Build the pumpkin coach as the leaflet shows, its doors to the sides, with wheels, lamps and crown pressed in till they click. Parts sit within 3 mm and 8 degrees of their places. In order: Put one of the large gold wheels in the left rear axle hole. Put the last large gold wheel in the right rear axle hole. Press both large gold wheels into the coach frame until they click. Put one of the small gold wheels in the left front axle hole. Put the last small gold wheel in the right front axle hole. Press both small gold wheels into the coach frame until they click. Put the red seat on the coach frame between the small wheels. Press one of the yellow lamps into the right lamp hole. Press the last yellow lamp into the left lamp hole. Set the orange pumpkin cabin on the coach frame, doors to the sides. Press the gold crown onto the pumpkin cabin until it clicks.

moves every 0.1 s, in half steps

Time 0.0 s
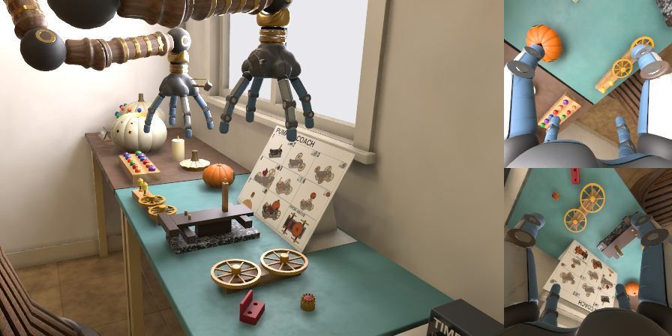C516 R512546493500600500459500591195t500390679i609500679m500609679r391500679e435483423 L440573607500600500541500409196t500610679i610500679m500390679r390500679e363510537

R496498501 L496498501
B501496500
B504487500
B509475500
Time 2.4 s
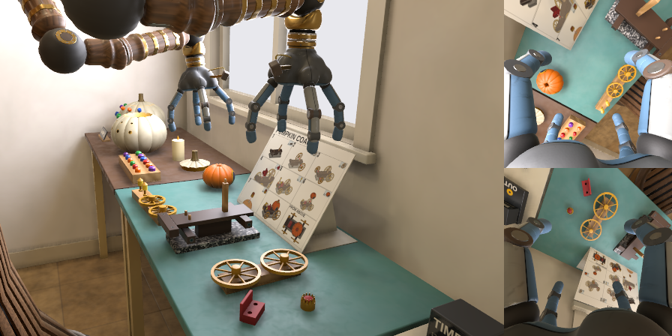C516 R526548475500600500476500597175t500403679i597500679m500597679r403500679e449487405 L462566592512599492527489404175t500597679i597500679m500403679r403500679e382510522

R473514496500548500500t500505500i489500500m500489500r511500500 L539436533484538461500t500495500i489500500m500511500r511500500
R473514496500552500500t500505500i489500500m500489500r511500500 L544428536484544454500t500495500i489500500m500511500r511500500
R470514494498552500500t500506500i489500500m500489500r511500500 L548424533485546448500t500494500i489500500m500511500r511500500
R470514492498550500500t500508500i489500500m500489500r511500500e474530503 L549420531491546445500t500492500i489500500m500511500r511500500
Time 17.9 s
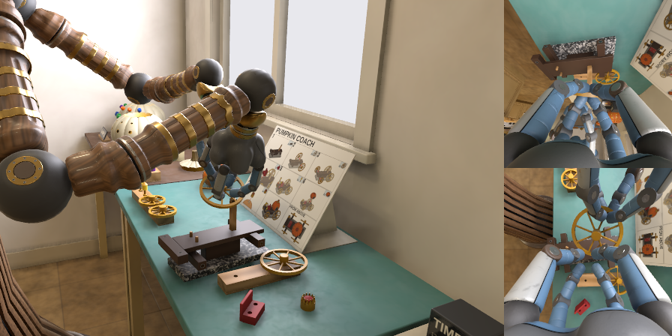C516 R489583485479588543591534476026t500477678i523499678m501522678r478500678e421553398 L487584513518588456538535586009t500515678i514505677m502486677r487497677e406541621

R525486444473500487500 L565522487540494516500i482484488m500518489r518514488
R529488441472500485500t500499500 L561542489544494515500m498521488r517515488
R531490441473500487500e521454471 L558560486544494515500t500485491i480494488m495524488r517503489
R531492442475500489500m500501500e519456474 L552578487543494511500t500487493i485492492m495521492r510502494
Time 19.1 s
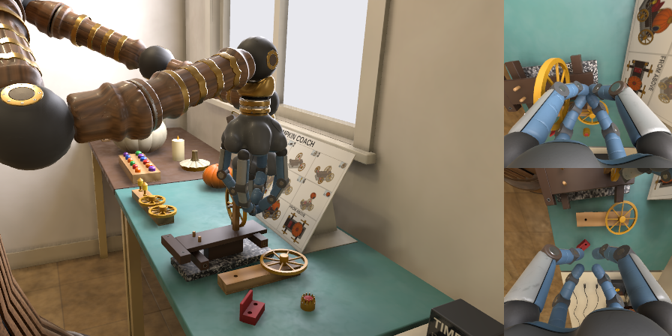C516 R504579455500600500595500468029t500476679i524500679m500524678r476500679e430528383 L506605509497600504531497595007t500513678i511502676m501487677r494500673e429519573

Lt500494497i494498497m499508496r501500500
Lt500499500i501499501m498501500r494500504
Lt500499500i501498501m499500500r494501504
Lt500499499i500498500m499501499r495501503
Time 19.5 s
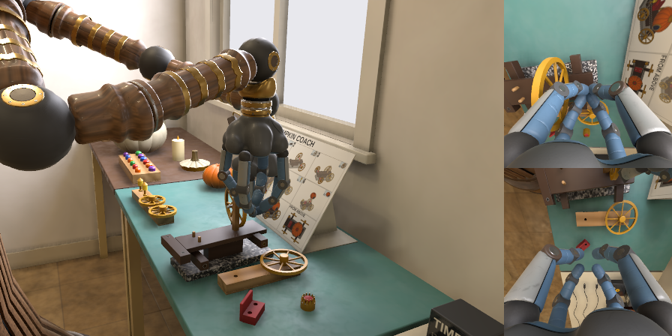C516 R504579454500600500595500468029t500476679i524500679m500524678r476500679e430528383 L506606509497600504531497595009t500514678i512501677m501486678r491500675e429519573

Lt500498499m500502499
L496498501i499499499m500502499
hold
Lt500498499
hold
Lm499502499
hold
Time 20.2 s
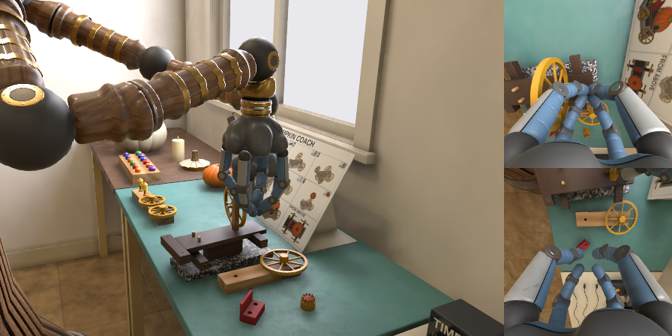C516 R504579454500600500595500468029t500476679i524500679m500524678r476500679e430528383 L506606509498600504531497595007t500514678i512501677m500487677r488500677e429519573

hold
hold
Lm500502499r501500500
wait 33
Lt500500501i502499502m500499502r498500502
Lt500497501i499499502m500502502r501500502
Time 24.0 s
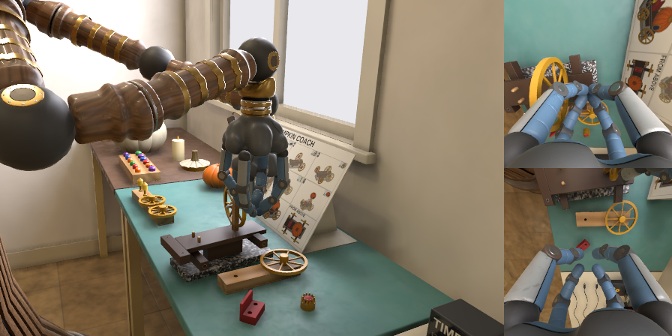C516 R504579454500600500595500468029t500476679i524500679m500524678r476500679e430528383 L506606509498600504531497595008t500514678i513500677m500486678r488500677e429519573

Lt500496501m500503501
Lt500494500i496500501m500506500r504500501
Lt500493499i494500500m500507499r506500500
L498496502i493500499
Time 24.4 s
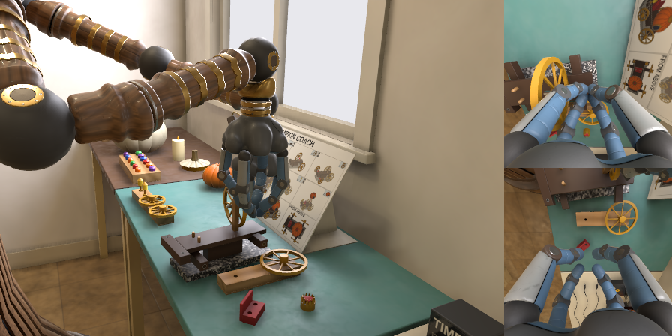C516 R504579454500600500595500468029t500476679i524500679m500524678r476500679e430528383 L506606509498600504531497595005t500511681i512500681m500487681r489500681e429519573

L501496504t500492496i492500496m500509495r508500496
L501498506t500492496m500510495
L504498507
L508498509t500492496i491501495m500510495r509501495
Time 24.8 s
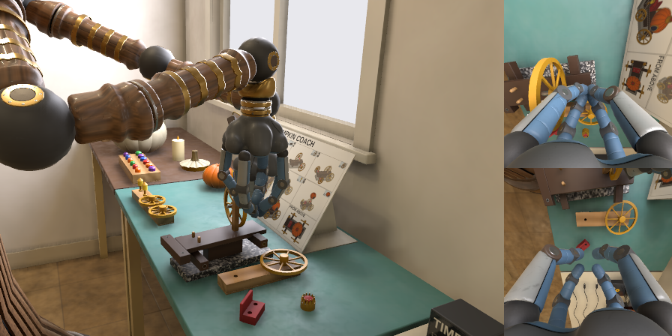C516 R504579454500600500595500468029t500476679i524500679m500524678r476500679e430528383 L507606510498600504531497595003t500510681i511499681m500488681r489499681e429519573

L513498512i492500496r509500496
L513498512t500493496r508500496
hold
Lm501509495
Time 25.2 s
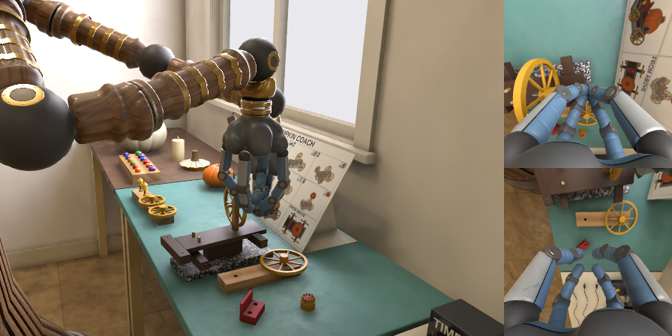C516 R504579454500600500595500468029t500476679i524500679m500524678r476500679e430528383 L510606511497600504531497595003t500510681i511499681m500488681r489499681e430518571

hold
Lr507499495
Lt500494496
Lr507499496
L495496503
